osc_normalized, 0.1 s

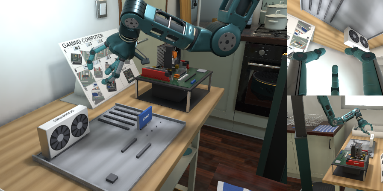R 565 -37 217, 61 -10 -79, 41 89 20, 60, tips 0 -38 152, 33 19 152, -33 19 153. Base. Camera 434 757 488, -1 -91 -41, -100 1 0

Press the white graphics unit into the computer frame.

[0.052, 0.054, -0.012, -0.093, 0.074, 0.190, 0.18, 0.000, 0.000, 0.000, 0.000, 0.000, 0.000, 0.000, 0.000, 0.000, 0.000, 0.000, 0.000]
